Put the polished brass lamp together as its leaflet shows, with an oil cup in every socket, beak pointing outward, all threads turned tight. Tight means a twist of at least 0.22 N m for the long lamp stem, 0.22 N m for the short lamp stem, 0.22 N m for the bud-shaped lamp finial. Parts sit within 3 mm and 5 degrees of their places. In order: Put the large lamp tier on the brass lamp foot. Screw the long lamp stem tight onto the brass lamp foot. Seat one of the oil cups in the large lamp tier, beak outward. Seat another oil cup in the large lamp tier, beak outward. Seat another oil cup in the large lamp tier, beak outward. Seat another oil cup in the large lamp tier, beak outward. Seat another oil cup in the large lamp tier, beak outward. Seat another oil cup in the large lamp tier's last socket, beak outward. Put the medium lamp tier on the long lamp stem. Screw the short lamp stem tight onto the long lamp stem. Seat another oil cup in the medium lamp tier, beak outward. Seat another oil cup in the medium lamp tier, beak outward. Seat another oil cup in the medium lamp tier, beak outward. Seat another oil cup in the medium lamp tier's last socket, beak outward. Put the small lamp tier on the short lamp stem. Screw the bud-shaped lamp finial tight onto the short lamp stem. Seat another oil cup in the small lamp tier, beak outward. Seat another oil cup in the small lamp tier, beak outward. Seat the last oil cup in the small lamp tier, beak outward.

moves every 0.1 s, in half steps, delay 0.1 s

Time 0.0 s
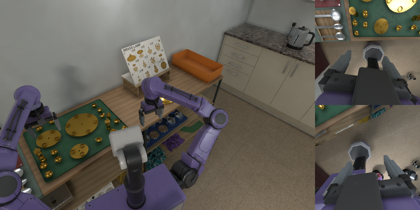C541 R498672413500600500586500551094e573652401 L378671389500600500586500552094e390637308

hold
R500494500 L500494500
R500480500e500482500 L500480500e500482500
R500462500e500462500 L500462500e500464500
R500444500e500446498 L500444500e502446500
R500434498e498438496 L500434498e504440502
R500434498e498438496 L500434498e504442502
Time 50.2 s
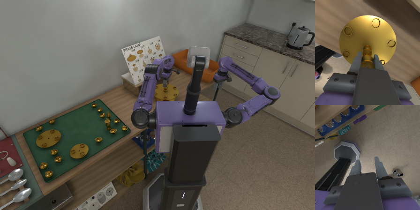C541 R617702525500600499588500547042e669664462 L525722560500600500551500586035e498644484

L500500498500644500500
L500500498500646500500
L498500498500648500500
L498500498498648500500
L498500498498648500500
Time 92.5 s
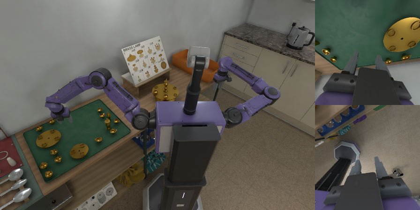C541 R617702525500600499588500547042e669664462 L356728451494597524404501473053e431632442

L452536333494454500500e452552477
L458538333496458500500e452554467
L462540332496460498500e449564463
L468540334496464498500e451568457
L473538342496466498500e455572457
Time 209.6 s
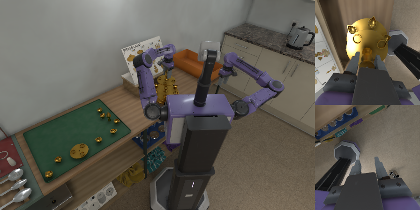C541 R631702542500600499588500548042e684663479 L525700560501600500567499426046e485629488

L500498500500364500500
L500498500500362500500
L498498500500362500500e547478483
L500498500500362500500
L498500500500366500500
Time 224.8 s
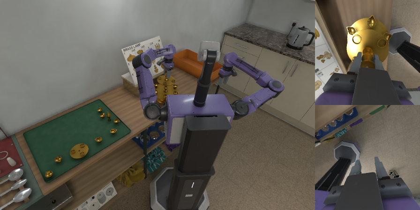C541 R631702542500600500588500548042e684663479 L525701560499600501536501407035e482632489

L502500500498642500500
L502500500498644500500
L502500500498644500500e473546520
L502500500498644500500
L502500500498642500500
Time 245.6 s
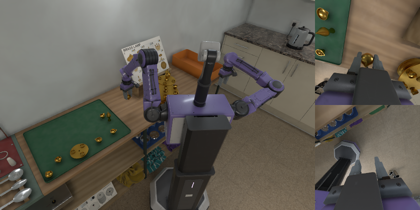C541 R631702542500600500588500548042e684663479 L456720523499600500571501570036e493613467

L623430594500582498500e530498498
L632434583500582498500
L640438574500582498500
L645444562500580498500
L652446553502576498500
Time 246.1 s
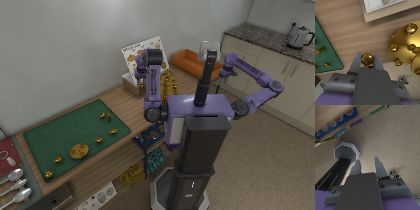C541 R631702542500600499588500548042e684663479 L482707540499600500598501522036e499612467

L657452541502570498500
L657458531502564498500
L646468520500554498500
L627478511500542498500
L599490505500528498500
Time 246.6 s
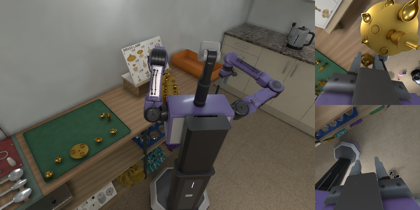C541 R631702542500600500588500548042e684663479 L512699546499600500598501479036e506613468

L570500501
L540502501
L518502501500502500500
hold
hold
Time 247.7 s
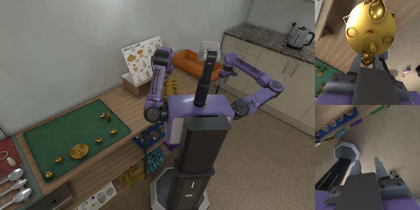C541 R631702542500600499588500548042e684664479 L522703547500600500596500473036e509615471

L500518500
L500510500
hold
L500502500
hold
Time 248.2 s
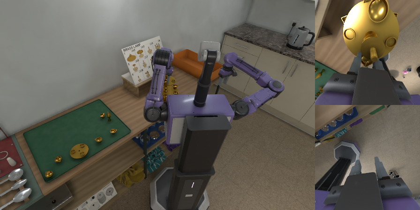C541 R631702542500600500588500548042e684664479 L522706547500600500596500473036e510616472

hold
L500500500500500498510
hold
L500496500
L500490500
L500478500
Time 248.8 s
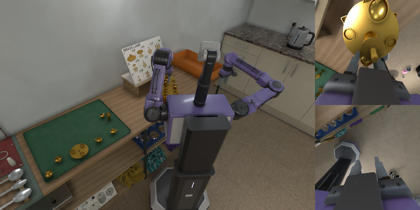C541 R631702542500600499588500548042e684664479 L522705547501600500596500473046e509616472

L498466500
L486460501
L468460502500498500505
L432472507500494500500
L398488509498490500503
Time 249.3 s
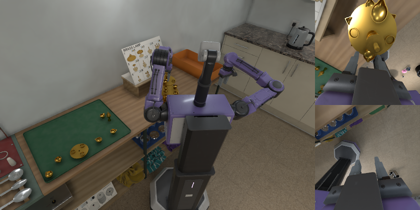C541 R631702542500600499588500548042e684664479 L519699548501600500596500473051e508614470

L366504509498486500500e452500507
L350518505500482500500
L341526497500480500500
L341534489500478502500
L342538479500478502500
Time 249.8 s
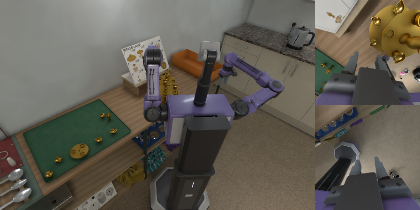C541 R631702542500600500588500548042e684664479 L489701548501600500599499485053e495614471

L344544471500476502500
L347548463500476500500
L350550454500474500500
L356554446500474502500
L359556438500474502500
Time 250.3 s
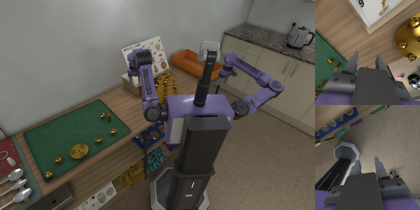C541 R631702542500600499588500548042e684664479 L458711541501600500600499502053e482616471

L365560429500476502500
L370562423500476500500
L376564415500476500500
L381566410500478502500
L387568404500478502500
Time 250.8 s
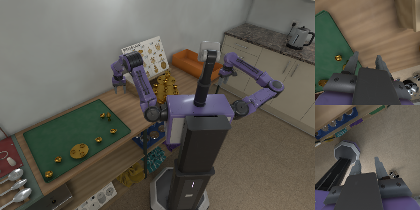C541 R631702542500600499588500548042e684664479 L432723525501600500598499519053e469620467

L393570399500480502500
L398570395500482502500
L406568396500484502500
L421562403498486502500
L436554416498490500500
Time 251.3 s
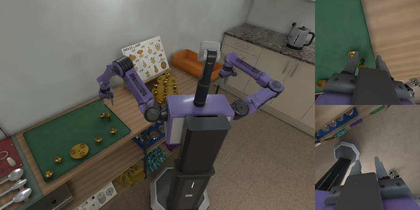C541 R631702542500600499588500548042e684664479 L414736507501600501595499530053e459624463

L453540437
L469528456500496500500
L482516475
hold
L498502496500500502500
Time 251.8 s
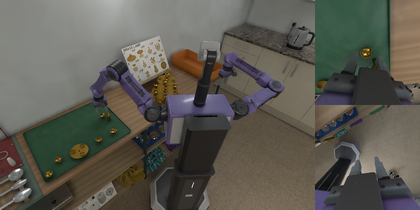C541 R631702542500600499588500548042e684663479 L406743496501600500594499534053e452628459

hold
hold
hold
L498512500500498500500
L498526500500494500500
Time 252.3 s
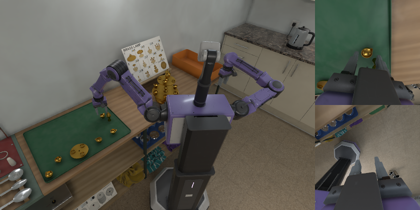C541 R631702542500600500588500548042e684663479 L406743496500600500594500534053e451628459

L498540500
L498546502
L498540502
L498530500
L500518498
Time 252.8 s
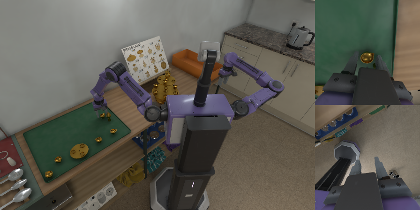C541 R631702542500600500588500548042e684663479 L405751496500600500593500537053e448633462

L502510500500500500460
L502504500500500500460
L500502500500500500464
L500504500
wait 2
L502486502
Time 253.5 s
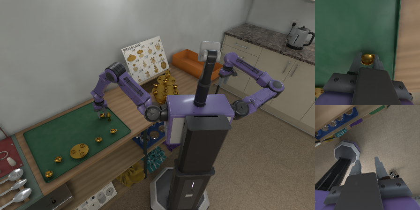C541 R631702542500600500588500548042e684663479 L405752496500600500593500536036e448633462

L507468508
L518438525500506502500
L533412542500514502500
L553394562500524500500
L566386578500530500500
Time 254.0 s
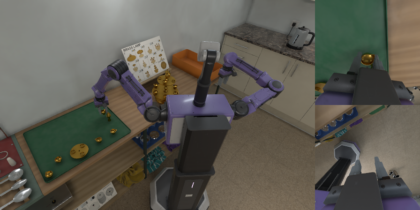C541 R631702542500600500588500548042e684663479 L409740501499600500595501531036e455626462

L574386589498536500500
L581390595500538500500
L585394596500542498500
L591396598500542498500
L593398598500544498500
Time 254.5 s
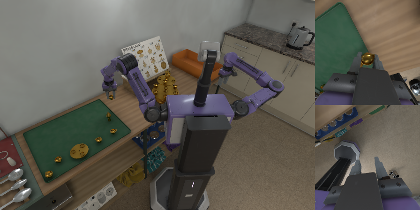C541 R631702542500600499588500548042e684663479 L425718520500600500600500505036e466618462

L597402597500544500500
L601404595500546500500
L605406593500546500500
L609406589500546500500
L612408584500546498500
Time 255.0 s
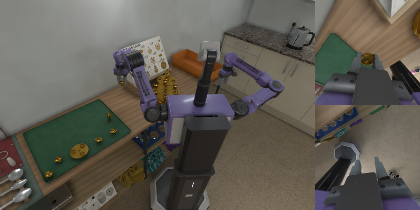C541 R631702542500600500588500548042e684663479 L443701537499600500597501477036e473616464

L616410580500546498500
L621412574500546498500
L625414569500546500500
L631416563500546500500
L636418555502544500500
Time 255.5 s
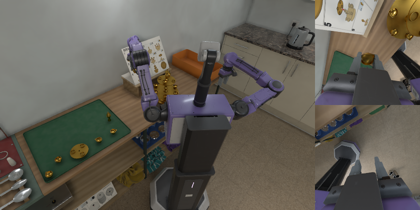C541 R631702542500600500588500548042e684663479 L469681554499600500583500445036e483617472

L640422546502542498500
L645424536502540498500
L646430526500538498500
L651432515500534500500
L653438505500532500500
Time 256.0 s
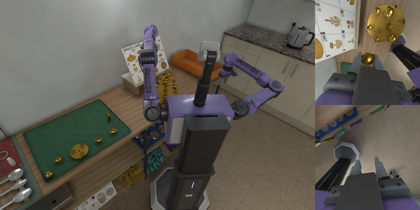C541 R631702542500600500588500548042e684663479 L498666562500600500565500424036e494619478

L658446495500530500500
L657462485500528500500
L651494475500524500500
L636530470500522498500
L608576472500520498500
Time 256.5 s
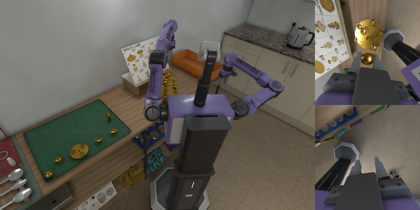C541 R631702542500600499588500548042e684663479 L529661559499600500549501413036e507620479

L577610479500518498500
L543638487500518500500
L520648495500518500500
L504638498500516500500
L498618498500512500500
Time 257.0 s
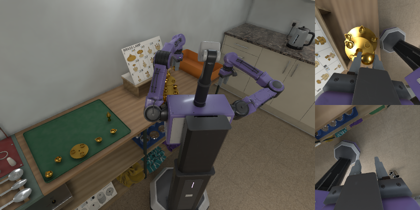C541 R631702542500600499588500548042e684663479 L540683557500600500539500408036e511620478

L498588498
L498562498502504500500
L498534500
hold
hold
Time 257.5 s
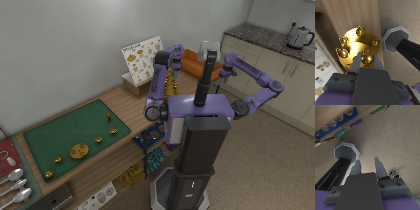C541 R631702542500600499588500548042e684663479 L539699557500600500535500406036e512622480

hold
hold
L498512498498500500500
L496524498
L496532498e507508508
L496532500e506506506
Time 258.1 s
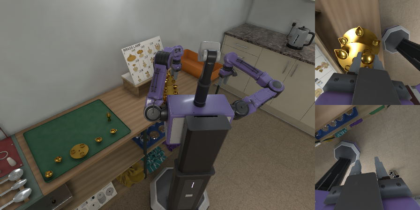C541 R631702542500600499588500548042e684664479 L539702556500600500535500406036e512622481

L498526500e506504504
L500518500e504504504
L500510500
hold
hold
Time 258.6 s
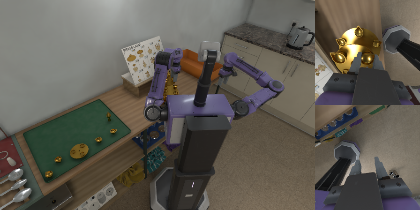C541 R631702542500600499588500548042e684663479 L539706557500600500535500406036e513623482

hold
L500500498500500498510
L500498498
L500494498
L500490500500500500500
L500480500
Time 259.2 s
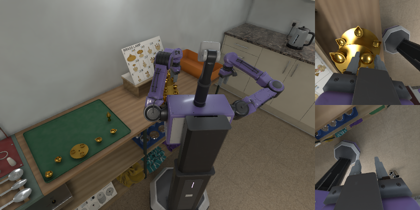C541 R631702542500600500588500548042e684664479 L539705556500600500535500406046e512623481

L500464502500498502503
L499434512500490502500
L498406522500480502504
L492386525498468502500
L481380519498460502500
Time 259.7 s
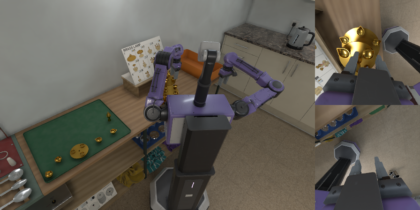C541 R631702542500600500588500548042e684664479 L539694558499600500541500409053e512622481

L451398514498456502500
L417422512498456502500
L376458509498454502500
L352488508496452502500
L340512505496448502500
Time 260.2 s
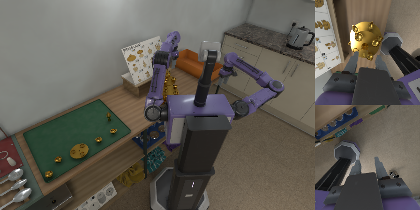C541 R631702542500600500588500548042e684664479 L528677561498600499563500423053e509621480

L338528499496444502500
L337536493496440504500
L339542485496438504500
L340544479496436504500e454500499
L342546471494434502500e456502499
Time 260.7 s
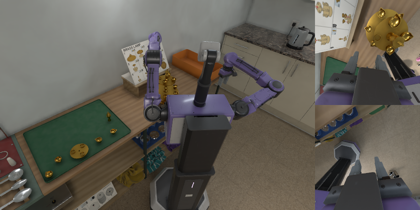C541 R631702542500600500588500548042e684664479 L492683561498600495590499457053e495620480

L345548463494432502500
L348550455494430502500
L354552446494428502500
L357554436494426500500
L362556426494426500500
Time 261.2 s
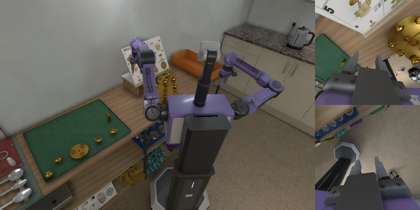C541 R631702542500600499588500548042e684663479 L462693552501600490600499504053e485621479

L370556415496428500500
L379556404496428498500
L386556396496430498500
L396558385496432498500
L405558378494434498500
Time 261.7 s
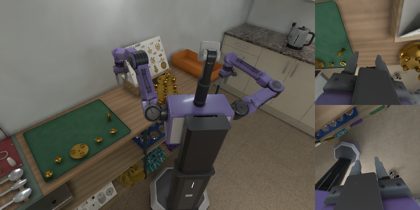C541 R631702542500600499588500548042e684663479 L436704534508599489586499552053e476621474

L417558372496438498500
L426556365496440498500
L436556360498446496500
L444554356498448496500
L453554351498452496500e482496475
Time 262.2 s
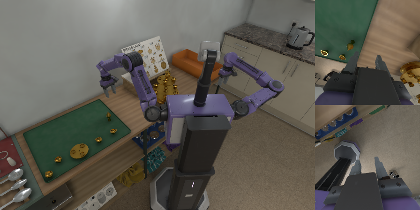C541 R631702542500600499588500548042e684663479 L420716508514599492557499582053e468619466

L461554348496456498500e491500487
L467552346496458498500e496504500
L475550345498462498500e490508503
L481548343498464498500e482510501
L485548343498468498500e474514500
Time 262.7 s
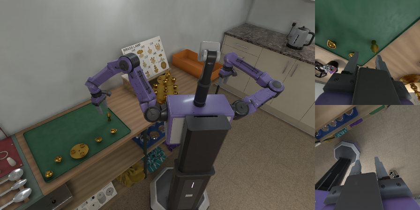C541 R631702542500600499588500548042e684664479 L413727477518598495529499596053e466620464

L491548344498470498500e466518494
L495550350498472498500e457520485
L501548368498478498500e457524489
L502544390498482500500e457526491
L502540422e466524494
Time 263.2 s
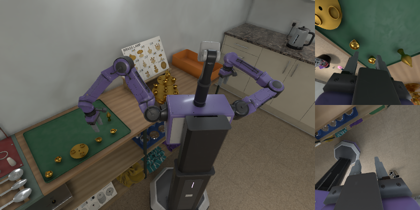C541 R631702542500600499588500548042e684663479 L412736448521598499510499600053e458624462

L503534452e474518494
L502524476e484512495
Le492506499
L500504498500500500500
hold
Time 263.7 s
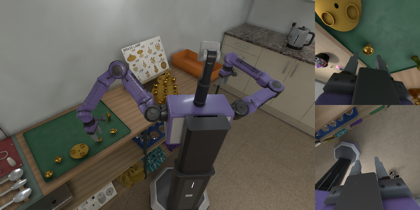C541 R631702542500600499588500548042e684663479 L412742439520598499507500600053e454626461

hold
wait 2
L498514500500502500500
L498528500
L498542502500504500500
L498546502
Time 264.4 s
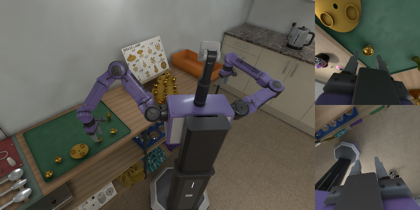C541 R631702542500600499588500548042e684663479 L412744439521598499507500600053e452628460

L498540502
L500532500
L500518500
L500510500500500500460
L500504500500500500460
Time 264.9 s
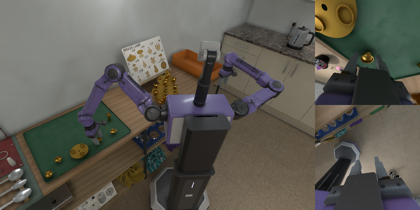C541 R631702542500600500588500548042e684663479 L412751440521598499508500600053e448631460

L500504500500500500460
L500502500500500500490
L500502500500500500490
L500502500500500500490
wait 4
L500484500
L502464504
L512444523
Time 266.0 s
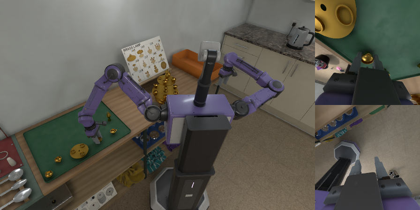C541 R631702542500600499588500548042e684663479 L412751440520598498509500600036e449630460

L525432548
L542424583498502500500
L556420608498504498500
L565422626e614456548
L573426631500504498500e617462540
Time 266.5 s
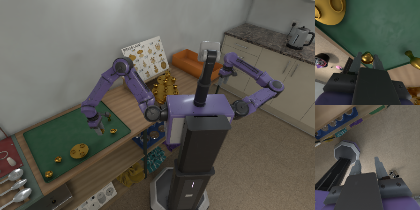C541 R631702542500600500588500548042e684663479 L418737453520598497510501600036e466621467

L578430633502506498500e617470532
L582434633e614474522
L584436634502506498500
L588438634500506498500
L590440634500506498500
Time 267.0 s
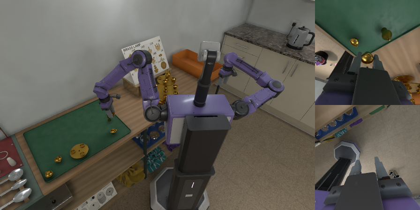C541 R631702542500600500588500548042e684664479 L432724477520598497513500599036e485617472

L594442632502506498500
L597446629502506498500
L599448629502506500500e572502501
L603452629502506500500e567508505
L607454629502506498500e559510508
